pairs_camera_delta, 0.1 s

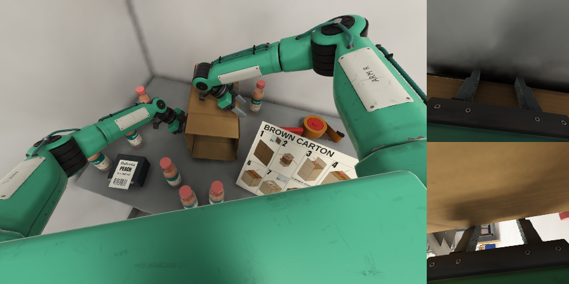R 118 -138 733, 71 39 58, 5 -85 52, 60. L -106 -56 884, 65 42 64, 5 -86 51, 60. Base. Head -10 58. Camera 748, 0 -52 -85

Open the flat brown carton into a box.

R: position x=+2 y=+3 z=+5 rotation rx=+0.0 ry=-0.1 rz=+0.0 | L: position x=-14 y=-13 z=-17 rotation rx=-0.1 ry=+0.5 rz=+0.3 | base forward=+0 left=+0 turn_left=+0.0 | head pan=+0.1 tilt=+0.0
